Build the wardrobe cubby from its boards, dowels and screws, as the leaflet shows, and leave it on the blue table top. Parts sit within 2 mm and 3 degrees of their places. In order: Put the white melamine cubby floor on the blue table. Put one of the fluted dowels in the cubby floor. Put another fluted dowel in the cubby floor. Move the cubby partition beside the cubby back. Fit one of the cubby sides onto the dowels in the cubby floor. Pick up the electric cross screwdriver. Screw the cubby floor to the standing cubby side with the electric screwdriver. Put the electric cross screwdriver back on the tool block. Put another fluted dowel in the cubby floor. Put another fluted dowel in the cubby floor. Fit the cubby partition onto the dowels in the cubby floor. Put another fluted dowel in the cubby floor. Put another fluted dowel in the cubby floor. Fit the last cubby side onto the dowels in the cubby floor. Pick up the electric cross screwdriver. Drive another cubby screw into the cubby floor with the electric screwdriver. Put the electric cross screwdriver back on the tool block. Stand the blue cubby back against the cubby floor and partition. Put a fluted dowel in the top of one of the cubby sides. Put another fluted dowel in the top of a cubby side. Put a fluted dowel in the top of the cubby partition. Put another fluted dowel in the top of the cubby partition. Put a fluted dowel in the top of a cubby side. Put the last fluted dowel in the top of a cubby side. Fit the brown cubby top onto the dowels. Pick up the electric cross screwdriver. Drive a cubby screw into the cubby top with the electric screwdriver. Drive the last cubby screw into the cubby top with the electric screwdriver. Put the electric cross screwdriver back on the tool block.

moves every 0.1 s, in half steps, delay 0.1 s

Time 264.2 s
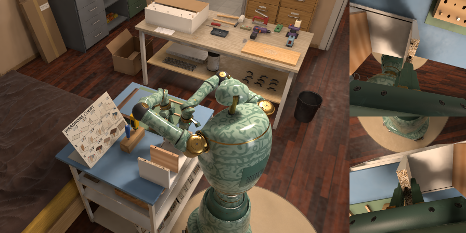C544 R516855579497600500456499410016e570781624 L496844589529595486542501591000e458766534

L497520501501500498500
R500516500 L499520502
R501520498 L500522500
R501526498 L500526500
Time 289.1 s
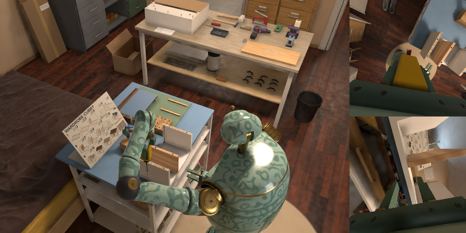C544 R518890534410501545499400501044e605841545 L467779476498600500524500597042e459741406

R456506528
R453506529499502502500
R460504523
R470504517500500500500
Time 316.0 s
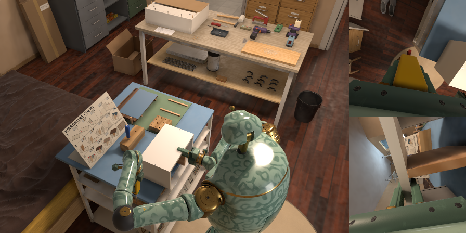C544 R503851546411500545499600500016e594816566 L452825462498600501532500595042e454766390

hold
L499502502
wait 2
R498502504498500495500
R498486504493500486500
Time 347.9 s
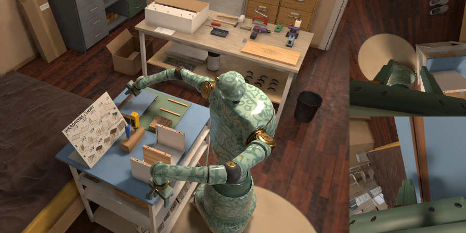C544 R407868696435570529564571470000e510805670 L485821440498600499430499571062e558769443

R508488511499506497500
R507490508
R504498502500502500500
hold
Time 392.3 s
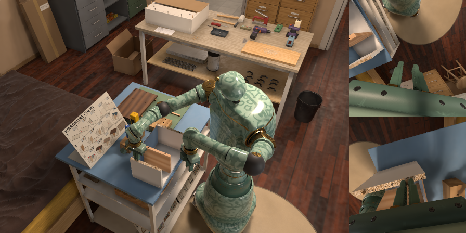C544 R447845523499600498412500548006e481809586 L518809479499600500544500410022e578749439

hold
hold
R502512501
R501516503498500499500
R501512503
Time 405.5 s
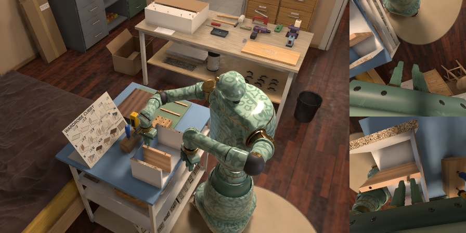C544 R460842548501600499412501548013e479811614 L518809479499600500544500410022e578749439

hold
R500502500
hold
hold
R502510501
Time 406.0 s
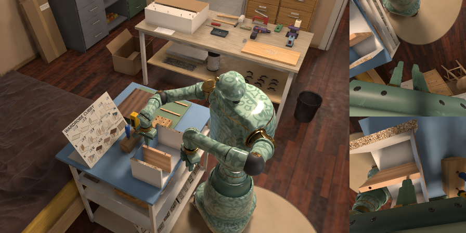C544 R460842548501600499412501548000e479811614 L518809479499600500544500410022e578749439

R502520501
R500524500
R502528501
R502536501
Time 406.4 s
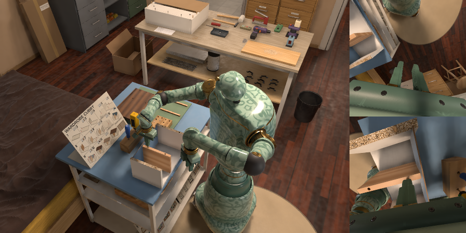C544 R460843548500600498412501548000e479813614 L518809479499600500544500410022e578749439

R502540501
R502538501
R502538501
R502540501
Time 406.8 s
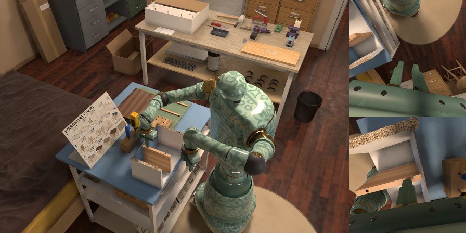C544 R460845548500600498412501548000e480814615 L518809479499600500544500410022e578749439

R502540501
hold
hold
R502540501
hold
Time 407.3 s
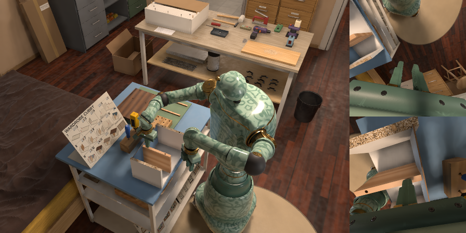C544 R460846548499600498412500548000e480815615 L518809479499600500544500410022e578749439

R502542501
hold
R502542501
hold
hold
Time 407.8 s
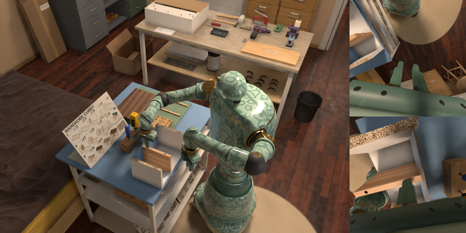C544 R460846548499600498412500548000e480815615 L518809479499600500544500410022e578749439

R503514499
R504490502
R504472502
R503460508
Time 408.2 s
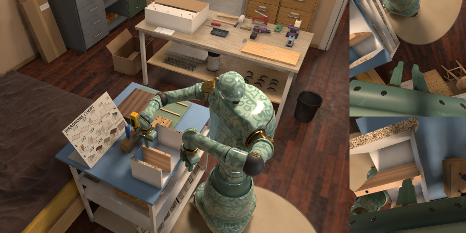C544 R460845548501600499412501548000e479814614 L517809479500600500544500410022e578749439

R503466546500508500500
R504476586500514500500e507474580
R506486611498518499500
R507496622499520497522
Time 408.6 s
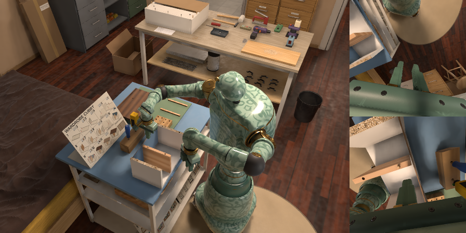C544 R461837560500600498416501554000e479808624 L518809479499600500544500410022e578749439

R508502625501520498500
R509504623501520498500
R508504625501520498500
R508504625501520498500
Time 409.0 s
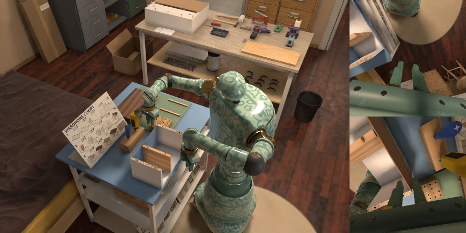C544 R463837591500600498427502568022e493803655 L518809479499600500544500410022e578749439

R509504626501520498500
R509504626501520498500
R508504625501520498500
R507506622501520498500
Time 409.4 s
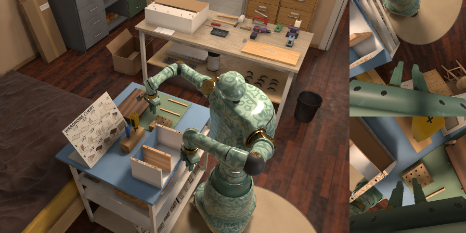C544 R465837615501600497436502577022e507794670 L518809479499600500544500410022e578749439

R507524612503518499500
R507544594503514499500
R504558562500510500500
R503566532
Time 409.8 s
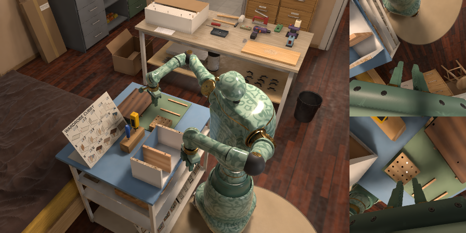C544 R466844637501600498447502585022e523779679 L518809479499600500544500410022e578749439

R503570512
R503572504
R502574501
R502574501
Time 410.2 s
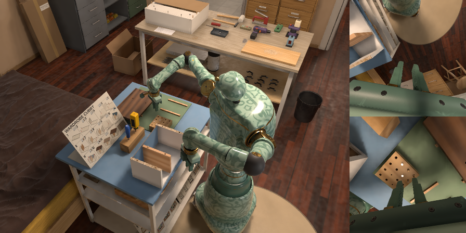C544 R466859640501600498448503585022e523781679 L518809479499600500544500410022e578749439

R503572499
R503566499
R502540501
R502514501
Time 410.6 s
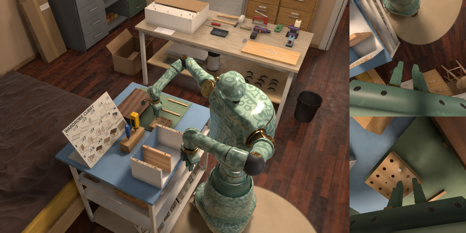C544 R467874640501600498448503585022e519786677 L518809479499600500544500410022e578749439

hold
hold
R498518499
R496532498
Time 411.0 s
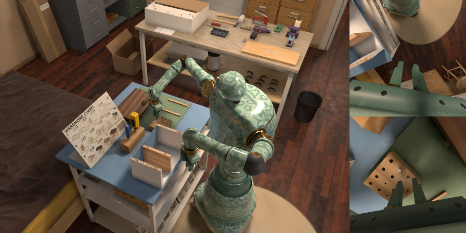C544 R466874640501600498448502585022e518786677 L518809479499600500544500410022e578749439

R499532497
R503526499
R502516501
hold
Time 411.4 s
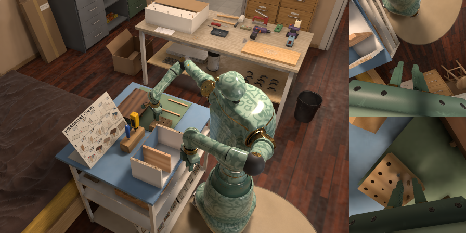C544 R466881640501600498448502585022e516789676 L518809479499600500544500410022e578749439

hold
R500502500500500500478
hold
hold
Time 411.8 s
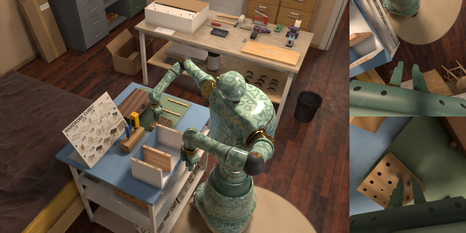C544 R466881640501600498448502585006e516790676 L518809479499600500544500410022e578749439

hold
hold
hold
hold
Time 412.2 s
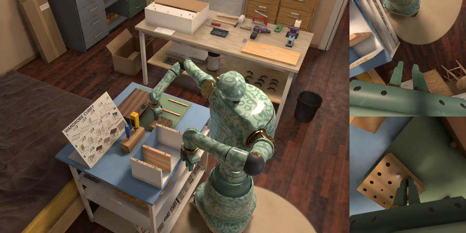C544 R466881640501600498448502585006e516790676 L518809479499600500544500410022e578749439

hold
R502490501
R500476500
R500464500
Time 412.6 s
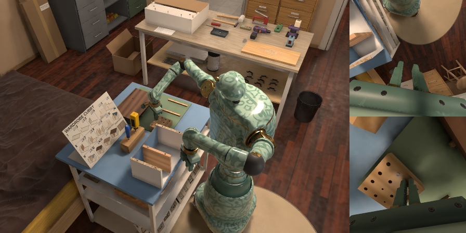C544 R466879640501600498448502585006e517789676 L518809479499600500544500410022e578749439

R500454496
R492436465500496500500
R482420434500490500500
R479418413500486500500
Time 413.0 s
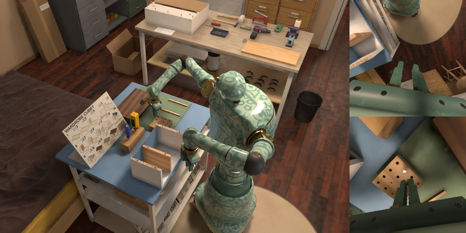C544 R465866634500600498446502584006e518786677 L518809479499600500544500410022e578749439

R476422400500486500500
R475424398502486501500
R474426395502484501500e426542441
R478428392500484500500e421528428
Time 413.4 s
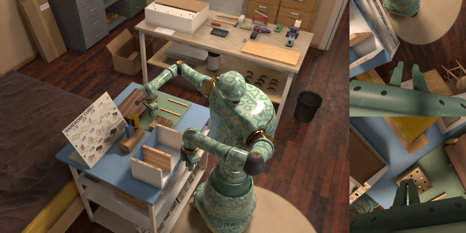C544 R459846610500600498435501576006e504797667 L518809479499600500544500410022e578749439

R485430391500484500500
R507450386500482500500
R527472380499482502500
R547492381499484502500
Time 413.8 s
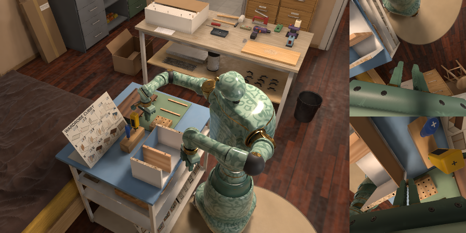C544 R458835589500600499427501568006e492799654 L518809479499600500544500410022e578749439

R559506384499484502500
R564512387499484502500
R565514389498484499500
R568516388498484499500
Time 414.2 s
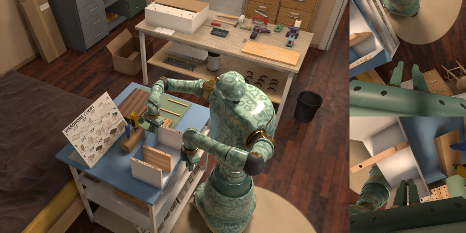C544 R471835563499600499419500559006e481801635 L518809479499600500544500410022e578749439

R565516389497486501500
R559522402497488501500
R549524419498488499500e500516416
R528518454
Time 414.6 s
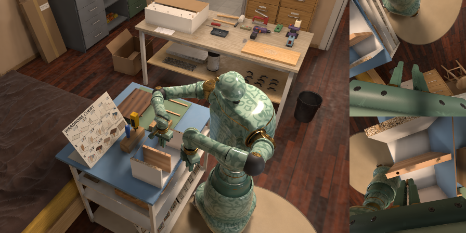C544 R484839540499600499413500550006e477802613 L518809479499600500544500410022e578749439

R509508485
hold
hold
R500514500
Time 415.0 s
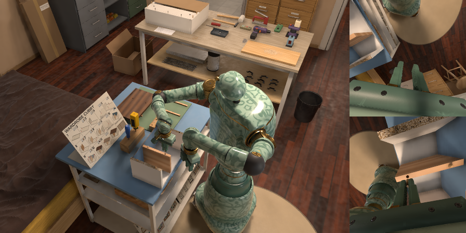C544 R486840536500600498412500548006e477805606 L518809479499600500544500410022e578749439

R501522498
R500520500
R500514500499500502500
R500510500
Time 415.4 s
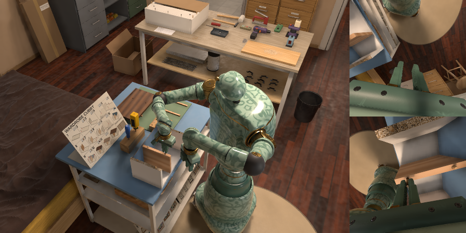C544 R486844536500600498412500548006e478807606 L518809479499600500544500410022e578749439

R500510500
R500510500
R502510501
hold
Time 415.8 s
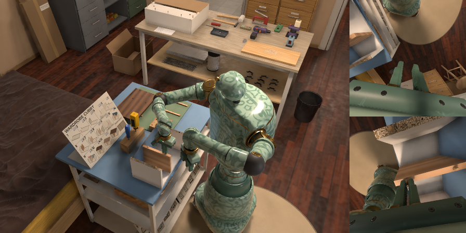C544 R486845536499600498412500548006e478809606 L518809479499600500544500410022e578749439

hold
hold
hold
R502512501
R503518499501500498500
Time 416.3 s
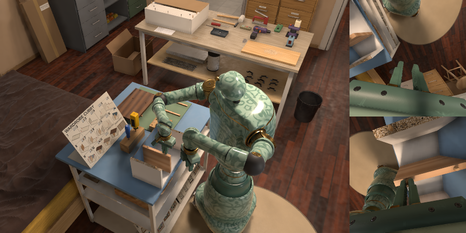C544 R486846536499600498412500548006e478809606 L518809479499600500544500410022e578749439

R503510499
R503504499501498498510
R502500501500498500507
R502500501500500500500
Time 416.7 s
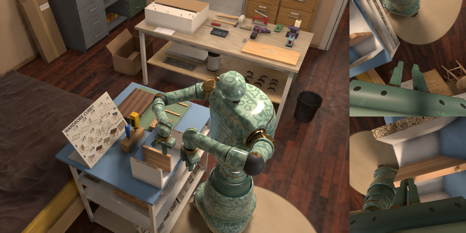C544 R486847535500600499412501548016e478810606 L518809479499600500544500410022e578749439

hold
R500498500
R500484500
R502472501
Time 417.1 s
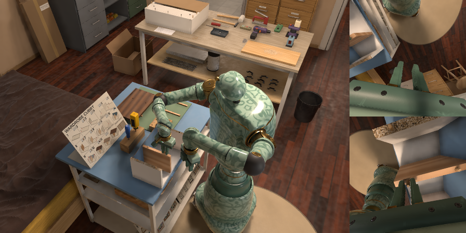C544 R486846536500600499412501548013e478808606 L518809479499600500544500410022e578749439

R502480501
hold
hold
R500502500500500500487
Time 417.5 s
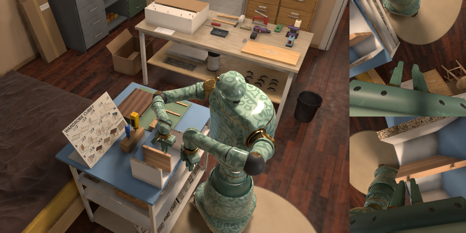C544 R486842536500600499412500548013e477806606 L518809479499600500544500410022e578749439

hold
hold
hold
R502504501
R502512501
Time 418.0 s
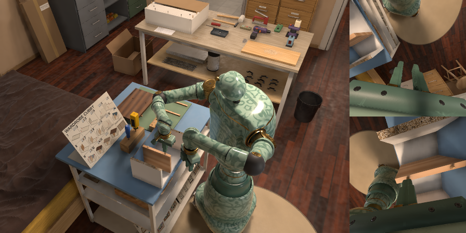C544 R486842535500600499412500548000e477806606 L518809479499600500544500410022e578749439

R502520501
R500522500
R500530500
R500536500
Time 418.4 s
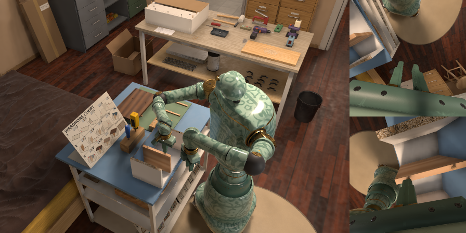C544 R486844535499600498412500548000e478807606 L518809479499600500544500410022e578749439

R501538503
R501538503
R499538502
R498538499
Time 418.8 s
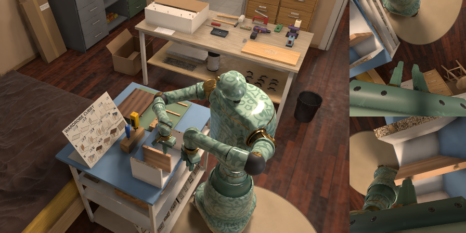C544 R486845536499600498412500548000e478809606 L518809479499600500544500410022e578749439

R500540500
hold
hold
R501512498e499504497
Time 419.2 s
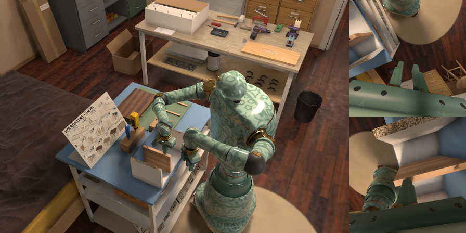C544 R486846536499600498412500548000e478809607 L518809479499600500544500410022e578749439

R501490498
R499472497
R498460508498502499500
R481460544498506499500
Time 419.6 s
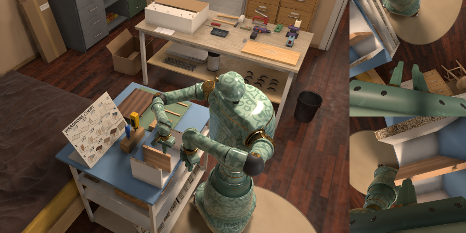C544 R486843535500600499412500548000e477807606 L517809479499600500544500410022e578749439

R458464584500510500500
R445474609501514498500
R443484617501516498522
R444488620501516498500
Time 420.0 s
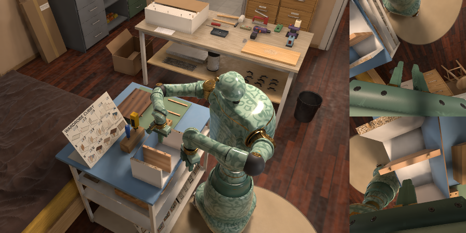C544 R478835551500600498416501554000e478801622 L518809479499600500544500410022e578749439

R445490622503516499500e537490601
R449498624503516499500e546494601
R458512626501516498500
R481534626500518500500
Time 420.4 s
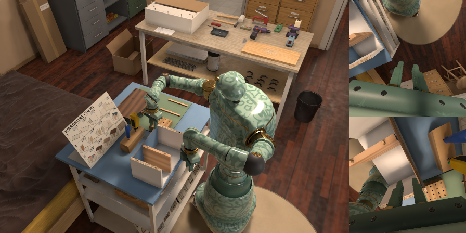C544 R467833578501600498423502564022e486799646 L518809479499600500544500410022e578749439

R503554621502518501500
R517568614503516499500
R526574609501514498500
R529576608500514500500
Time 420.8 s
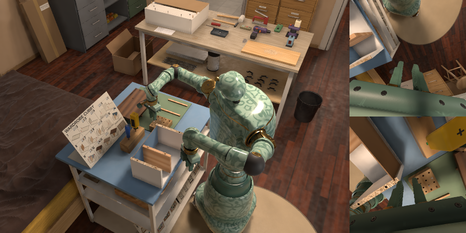C544 R466843605501600498432502574022e503797667 L518809479499600500544500410022e578749439

R529576608500516500500
R530576607500516500500
R529578602500514500500
R525578589500512500500e534476512
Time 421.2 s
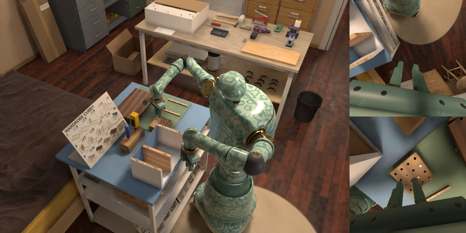C544 R473862631501600498442502582022e523781679 L518809479499600500544500410022e578749439

R518572570500510500500e519494507
R511544538500506500500
R506516511
hold
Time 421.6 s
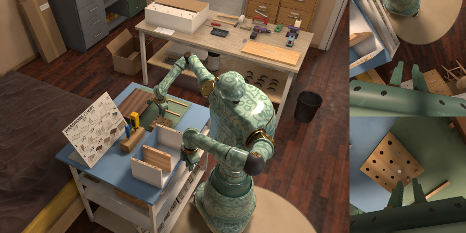C544 R476874643501600498447503585022e525781680 L518809479499600500544500410022e578749439

hold
R499516497
R500530496
R500532496
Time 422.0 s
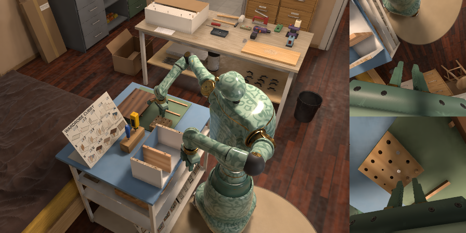C544 R476877643501600498448502585022e523783679 L518809479499600500544500410022e578749439

R501526498
R502516501
hold
hold
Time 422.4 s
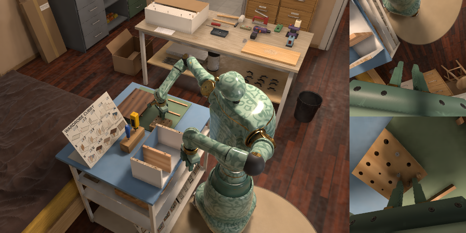C544 R476881643501600498448502585022e522784679 L518809479499600500544500410022e578749439

R500502500500500500478
hold
hold
hold
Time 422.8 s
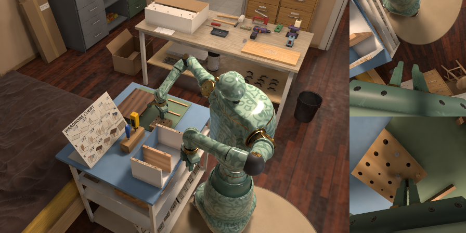C544 R476881643501600498448502585006e522784679 L518809479499600500544500410022e578749439

hold
hold
R501490498
R501476498
R500464500
